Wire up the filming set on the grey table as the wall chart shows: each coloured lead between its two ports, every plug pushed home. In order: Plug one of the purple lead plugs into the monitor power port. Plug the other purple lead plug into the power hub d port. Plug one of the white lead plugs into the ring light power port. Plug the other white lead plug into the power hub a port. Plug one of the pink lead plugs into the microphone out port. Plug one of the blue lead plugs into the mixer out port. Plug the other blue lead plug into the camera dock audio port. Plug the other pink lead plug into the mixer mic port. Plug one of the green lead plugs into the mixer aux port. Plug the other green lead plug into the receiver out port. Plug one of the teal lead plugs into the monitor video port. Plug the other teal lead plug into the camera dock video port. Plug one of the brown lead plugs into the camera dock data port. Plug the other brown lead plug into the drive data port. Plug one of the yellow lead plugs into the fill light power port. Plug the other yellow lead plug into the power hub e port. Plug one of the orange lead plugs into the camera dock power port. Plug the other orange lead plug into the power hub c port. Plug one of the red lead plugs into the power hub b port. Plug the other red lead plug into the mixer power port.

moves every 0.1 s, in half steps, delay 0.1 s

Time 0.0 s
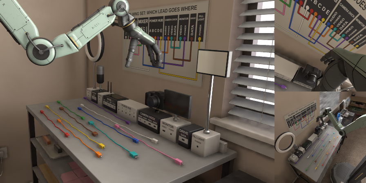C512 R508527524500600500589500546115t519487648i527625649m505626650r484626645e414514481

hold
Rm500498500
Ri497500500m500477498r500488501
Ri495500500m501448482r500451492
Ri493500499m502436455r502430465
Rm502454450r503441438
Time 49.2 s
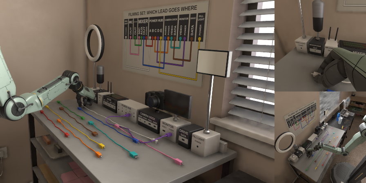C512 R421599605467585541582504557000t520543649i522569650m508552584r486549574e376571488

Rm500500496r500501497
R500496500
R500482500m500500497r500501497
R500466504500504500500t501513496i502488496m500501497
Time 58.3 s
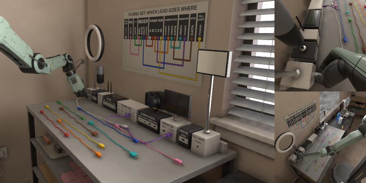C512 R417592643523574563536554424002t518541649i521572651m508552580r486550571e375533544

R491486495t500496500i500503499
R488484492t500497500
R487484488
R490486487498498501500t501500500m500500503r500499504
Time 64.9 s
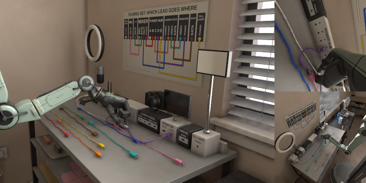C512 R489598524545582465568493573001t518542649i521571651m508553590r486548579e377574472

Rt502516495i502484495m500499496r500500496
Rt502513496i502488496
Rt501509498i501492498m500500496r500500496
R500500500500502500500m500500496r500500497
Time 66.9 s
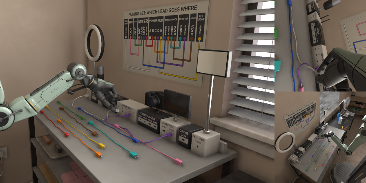C512 R473583537557582493524492597000t518543649i522569651m508554576r486551568e373575469

R458502530501462502500t503517495i502484494
R462504528501462502500
R470504527501464502500
R477504529503464503500
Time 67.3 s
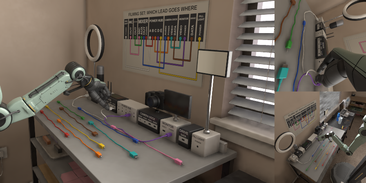C512 R464583544556582509495492600000t518543649i522569651m508554576r486551568e373575469

R486504529501464504500
R493504531501464502500
R503508535501464502500
R513514538501464502500
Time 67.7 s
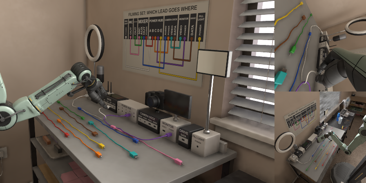C512 R461584551552582523471491595000t517543649i522569651m508554576r486551568e378574471

R523520541501466502500
R531526541501470502500t505517495
R533526534501482502500
R529524523
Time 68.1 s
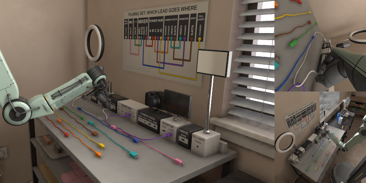C512 R466588560543583536448491585000t517543649i522569651m508554576r486551568e390570477

R515514511502498499500
hold
R500498500t505515496i501487496
Rt505511497i501491497r500501499
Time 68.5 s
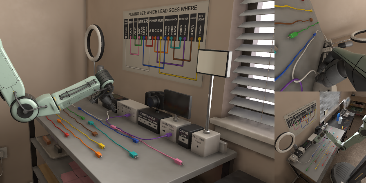C512 R470592564542583538445490583000t518543649i522569651m508554576r486551568e394569480

Rt505509498i501492498
Rm500500501r500500501
Rt503509497
R500500500
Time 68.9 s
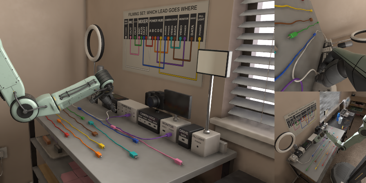C512 R470592564542583538445490583000t520543650i522570651m508554576r486552567e394569480

hold
hold
hold
hold
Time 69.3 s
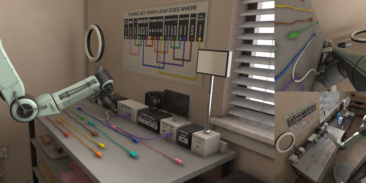C512 R470592564542583538445490583000t520543649i522570651m508554577r486552569e394569480

hold
R501500502500498500500
R503500503500496500500t501510498i501490497
R505502502500494500500
R503502501500494500500t501511497r500500499
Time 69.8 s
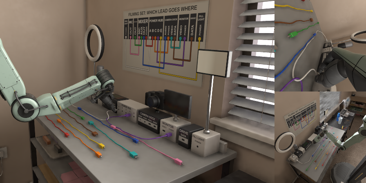C512 R470592564541582539442490581000t519543649i521570651m508554577r486552569e395568480

R503500501500496500500t502511497
R503500501500496500500
R503500503500494500500
R503500503500494500500
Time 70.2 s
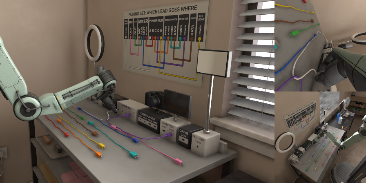C512 R471592565539582541440490579000t519543649i521570651m508554577r486552568e397568481

R503500501500494500500
R503500501500494500500
R506500504
R509500507500498500500
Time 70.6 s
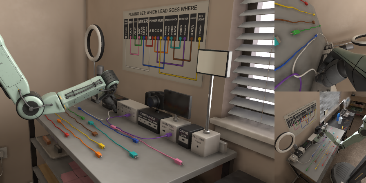C512 R471592565538582542436490576000t519543649i521570651m508554577r486552568e399567481

R509500507
R507500506
R507500506t501512496i502488496m500500499
Rt501514496i503486495
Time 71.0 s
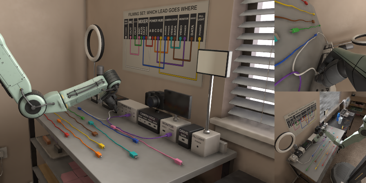C512 R473592566537583543436490576000t520543649i521570651m508554577r486552568e401565482

Rt501515495i503485494
Rt500517494i502484494
Rt501522492i503479492
R504502505t502530488i505471487
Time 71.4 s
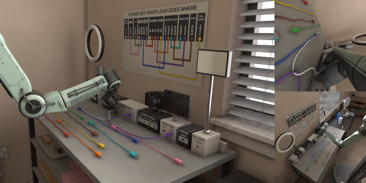C512 R473592566537583542436490576000t520543649i522569650m508554576r486552568e401565483

R507502508500504500500t502531488i505470487
R508502510i505470486
R508502510502506499500
R511502511501506497500
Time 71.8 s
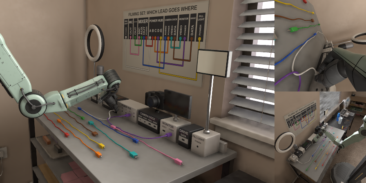C512 R473592567538583542438490577000t520544649i522569650m508554576r486552568e401565483

R513502512499506498500
R515502511500506500500
R513504512502504499500
hold
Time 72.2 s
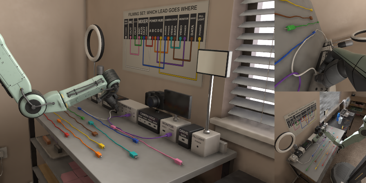C512 R474592568539583540441490580000t520543649i522568650m508554576r486552568e401565483

Rt503532487
hold
hold
R507502506t502527490i504475490
R503502501501496497500t501524492i503478492
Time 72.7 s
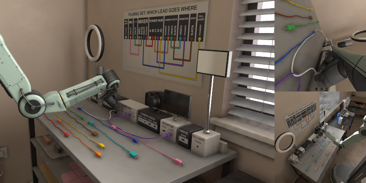C512 R474592568540583540441490580000t521543649i522568650m508554576r486552568e400566483

R499502498500494500500t501521493i503481493
R497502497500494500500t501519493i502482493
Rt502518494i503483494
R497500499t502515495i502485495
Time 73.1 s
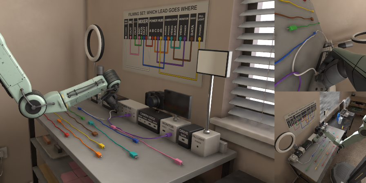C512 R474592567539582542438490578000t519543649i522569651m508554576r486552568e401566483

R497500499t502511497i502490497
Rt501509497i501491497
Rt501507498i501493498
R500500500t500503499i500497499
R501500502t501500500i501500500
R500498500i500501500
